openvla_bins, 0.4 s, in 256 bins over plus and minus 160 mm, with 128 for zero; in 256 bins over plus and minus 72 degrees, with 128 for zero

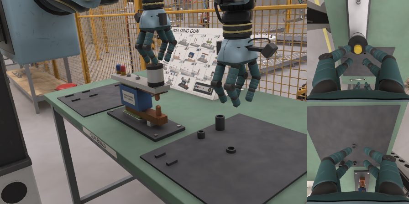R 190 -13 636, 9 94 34, -81 26 -52, 26, tips 19 -21 131, 19 21 131, -19 21 131, -19 -21 131. L 11 -129 803, 9 94 33, 81 -26 52, 30, tips 19 24 131, 19 -23 131, -19 -21 131, -19 21 131. Base. Camera 381, -9 -94 -33

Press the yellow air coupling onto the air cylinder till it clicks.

128 128 128 128 128 128 60 128 128 128 128 128 128 128 128 128 128 128 128 126 109 121 128 128 128 69 128 128 128 128 128 128 128 127 128 128 128 128 128 128 128
